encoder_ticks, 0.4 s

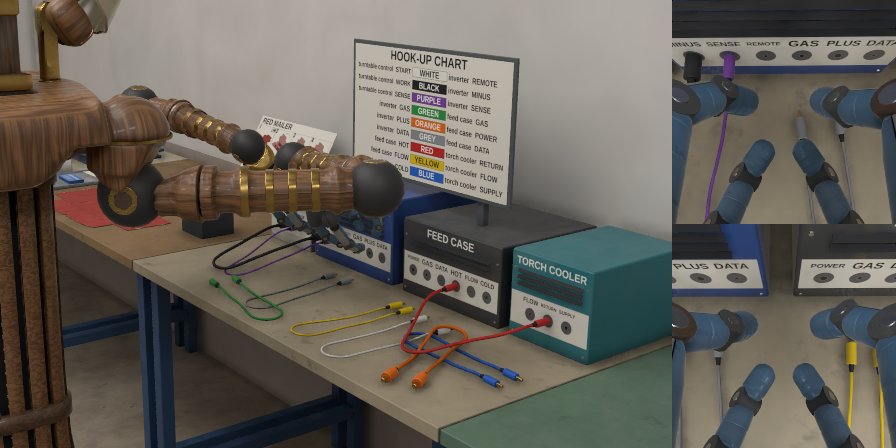R joints 42 92 -93 125 -132 82 42, 727 -101 154, 67 0 -74, -53 -71 -47, 47, tips 0 -42 179, 42 0 179, 0 25 179, -25 0 179. L joints 39 95 -95 124 -131 81 45, 728 89 155, 67 0 -74, 52 -71 47, 47, tips 0 42 179, 42 0 178, 0 -25 179, -25 0 179. Torso joints 202. Base. Camera -699 -1925 821, 58 77 -26, 80 -60 1
2521,3094,988,3466,541,2986,2530,47,0,-42,179,42,0,179,0,25,179,-25,0,179,2495,3133,966,3457,557,2969,2564,47,0,42,179,42,0,178,0,-25,179,-25,0,179,202,0,0,2048

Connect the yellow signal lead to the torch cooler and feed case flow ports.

2590,3091,983,3487,561,2957,2489,47,0,-43,179,42,0,179,0,24,179,-25,0,179,2410,3128,974,3419,586,3008,2588,48,0,42,179,42,0,178,1,-25,179,-24,0,179,202,0,0,2048
